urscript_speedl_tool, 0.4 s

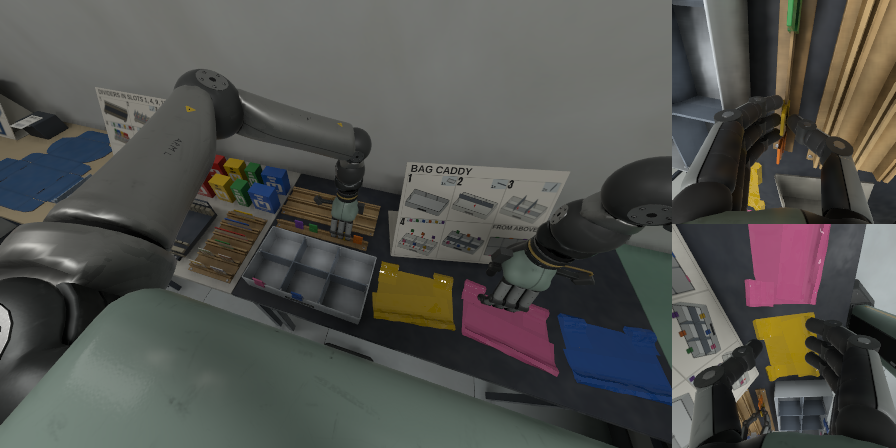R 354 492 179, 0 100 0, -30 0 -95, 50, tips 0 -35 145, 23 33 146, 0 33 146, -23 33 146. L 22 615 404, -6 98 -17, 29 18 94, 6, tips 0 13 145, 23 -10 147, 0 -11 147, -23 -8 147. Base. Head 17 54. Camera 1423, 0 82 58, 100 0 0

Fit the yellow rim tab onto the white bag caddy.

speedl(in_tool([0.000, 0.000, 0.000, 0.00, 0.00, 0.00]), a=5) # right
rq_move(154) # right
set_thumb([0.000, 0.000, 0.000]) # right
set_index([0.000, 0.000, 0.000]) # right
set_middle([0.000, 0.000, 0.000]) # right
set_ring([0.000, 0.000, 0.000]) # right
speedl(in_tool([0.000, 0.001, 0.001, 0.00, 0.00, 0.00]), a=5) # left
rq_move(255) # left
set_thumb([0.000, -0.005, -0.002]) # left
set_index([0.000, 0.004, 0.000]) # left
set_middle([0.000, 0.003, -0.001]) # left
set_ring([0.000, 0.004, 0.000]) # left
set_base([0.000, 0.000, 0.000])
set_head([0.00, 0.00])
